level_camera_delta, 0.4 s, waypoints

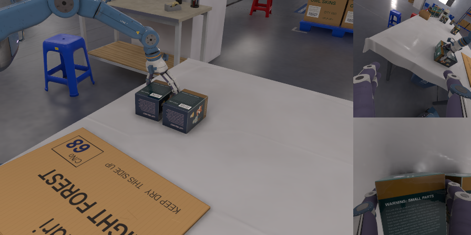R -32 602 1201, 25 97 5, 84 -19 -51, 126, tips 0 -72 146, 12 71 147, -12 71 147. L -276 452 1598, 77 53 -36, -22 -31 -92, 126, tips 0 75 145, 12 -74 147, -12 -74 147. Camera 675, 2 52 85, 100 -4 0

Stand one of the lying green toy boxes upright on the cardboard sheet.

R500500500500500500487t500504499i500492500m500495499 L500501499500499499500
